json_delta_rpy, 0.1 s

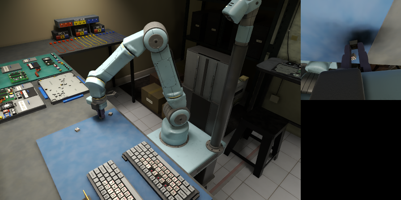R 371 -211 887, 0 1 -100, 31 -95 -1, 15. Camera 672 555 1508, -52 -65 -56, -79 62 1

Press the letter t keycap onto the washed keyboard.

{"arm": {"position": {"x": -0.2, "y": 7.1, "z": 9.6}, "rotation": {"roll": 0.0, "pitch": 0.0, "yaw": -2.0}, "grip": 0.17}}
